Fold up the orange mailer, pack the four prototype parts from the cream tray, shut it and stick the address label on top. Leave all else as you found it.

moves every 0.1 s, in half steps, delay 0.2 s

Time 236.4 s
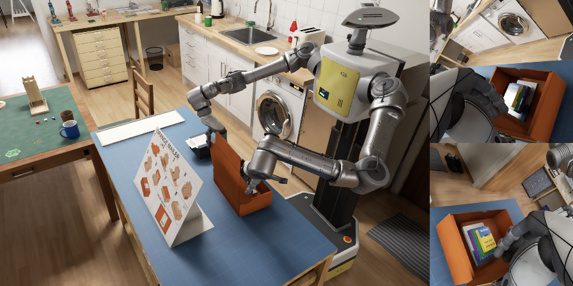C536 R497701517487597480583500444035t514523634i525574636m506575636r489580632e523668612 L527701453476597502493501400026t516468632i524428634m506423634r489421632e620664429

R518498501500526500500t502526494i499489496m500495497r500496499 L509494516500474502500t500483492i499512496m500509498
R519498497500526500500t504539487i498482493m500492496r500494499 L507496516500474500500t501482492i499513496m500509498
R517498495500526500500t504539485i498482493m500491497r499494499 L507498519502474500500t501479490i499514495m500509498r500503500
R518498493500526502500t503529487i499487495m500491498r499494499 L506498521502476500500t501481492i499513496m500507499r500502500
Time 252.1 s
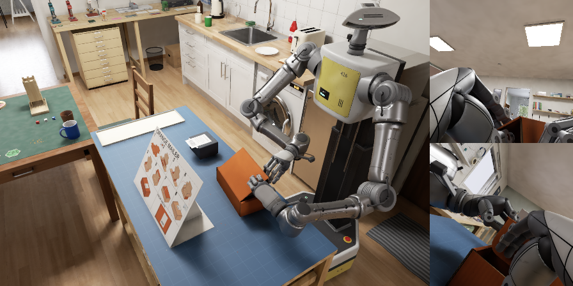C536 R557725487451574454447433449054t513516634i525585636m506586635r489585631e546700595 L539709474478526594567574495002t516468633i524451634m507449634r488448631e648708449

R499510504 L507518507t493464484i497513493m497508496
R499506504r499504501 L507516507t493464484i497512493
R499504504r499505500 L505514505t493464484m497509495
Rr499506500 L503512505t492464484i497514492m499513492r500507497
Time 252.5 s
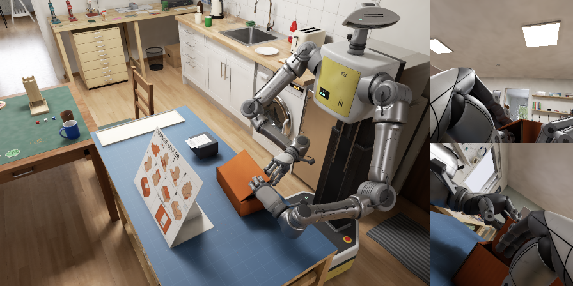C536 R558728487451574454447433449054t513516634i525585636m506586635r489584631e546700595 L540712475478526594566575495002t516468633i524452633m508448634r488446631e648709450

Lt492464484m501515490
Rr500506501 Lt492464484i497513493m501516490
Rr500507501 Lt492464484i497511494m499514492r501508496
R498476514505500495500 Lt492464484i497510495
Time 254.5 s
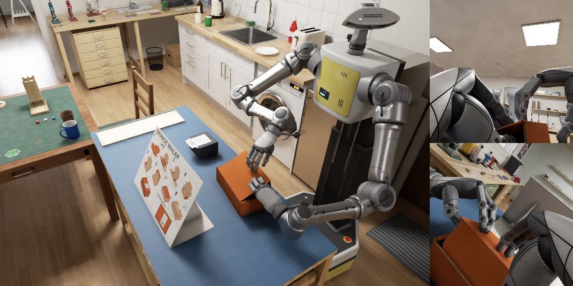C536 R544712496481597483430474433054t513516634i525586636m506586635r488587631e532683601 L541714475478526594567574495010t515473633i524449634m507444635r489442631e649710450

Li500489500m499491501r500493500
L508496491t500498502i499497501m500497501r500500499
L516494470t500497501r500502500
Ri500500499 L520494457t501495500
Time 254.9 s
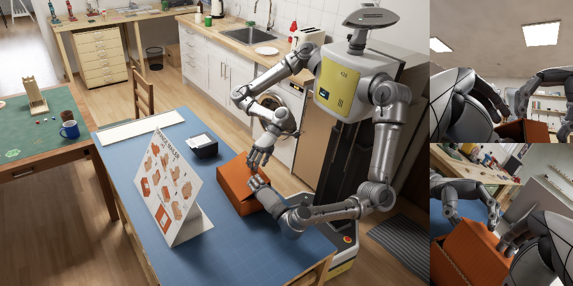C536 R544712496481597483430474434054t513516634i525586636m506586635r488587631e532683601 L541714475478526594567574495031t514478634i525430635m506430635r489428631e649710450

L523494453
L522494455e502480478
L522494455t500501500i500497500m500498500r500498500
R505508505503500496500i500500501 L519488461488504500500t499504500i500495500m500496500r500496500
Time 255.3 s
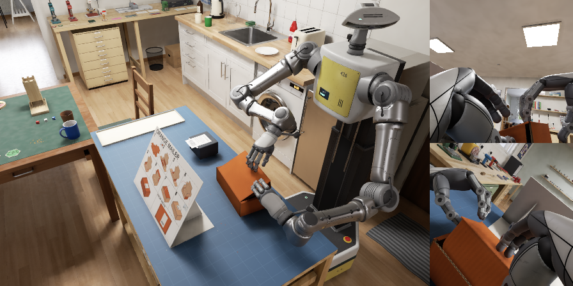C536 R544712496481597483430474434054t513516634i525586635m506586635r488587631e532683601 L545713467478526594567574495027t515474634i525431636m507430635r489430631e650708448

R515520509505500493500 L518480471470506499500t500503500
R519530509510500490500 L514472478460508497500t500501500
R517536507512500488500i500498500 L514470480458510496500t500498500
R513536506510500488500 L514472480458510498500t500497500
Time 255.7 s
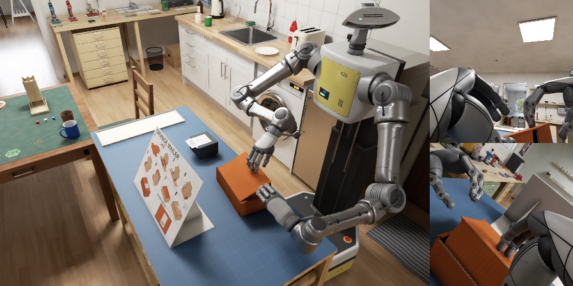C536 R546714497484597485429477433055t513516634i525587636m506587635r488587631e533684601 L549712458480536591567573486033t514476634i525427636m507427635r489426631e652702441

R509530506508500489500i500497500 L514472480458510498500t501497500
R505524505507500493500m500498500 L516472480458510498500
R503522505e500500500 L515474482458508496500e505444462
R503516505 L510478488468506498500
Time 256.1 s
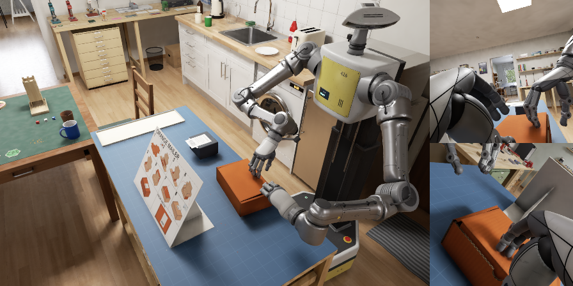C536 R549722498492599492428489432055t513516634i525586636m506587635r488587631e535687600 L552707452487563576566563459031t515474634i525426636m507426636r489426631e654692432

Rm500498500 L505488495
hold
Ri500500499
R500504502i500499499m500498500
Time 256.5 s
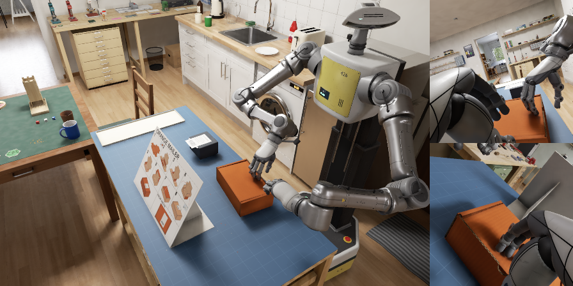C536 R549725499493600493428490432054t513516634i525585636m506587635r488587631e535687600 L554704448491579561565551443030t515473634i525426636m507426636r489426631e655683426

R490482508503500496500t501504500i500496500m500496500r500496500 L494498511496502499500
R476448520505502493500t501505500m500495501r500495500 L484496523488502500500
R453442536508504489500i500496500m500496500r500495500 L476496530484502499500
R429464554511504486500t500506499i500497500e466454553 L474496532482504499500
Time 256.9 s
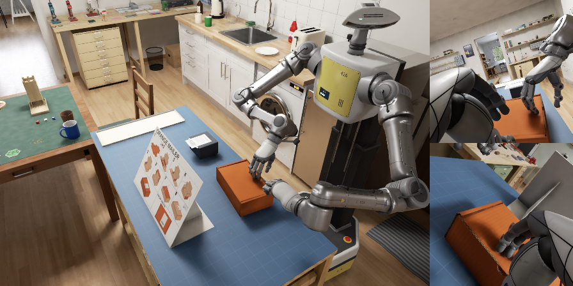C536 R548724499493600494428491432052t513516634i525584635m506585635r488586631e534686601 L554704448492579560564550442030t515473634i525426636m507426636r489426631e655683426

R414484562511504484500t501517497i499491499m500495499e468454565 L474496532482504499500
R409490563511506484500t500502500i500499500m500499500e474456564 L474496532482504499500
R411490563513506484500t499495501i500502500 L474496530484504501500
R413488564513506484500 L474496530484502501500
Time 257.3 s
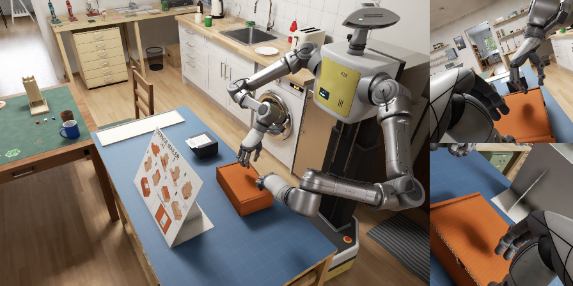C536 R534716509503600502425504434037t515526633i524578635m506580635r488581632e527677611 L548704454494587550563542435030t515473634i525426636m507426636r489426631e650681426

R411490563513506484500 L476498530484502501500
R411490563513506484500t500499500 L476496530482504499500
R411490563513506484500 L474498532482504499500
R411492563511506484500 L474498532484504501500
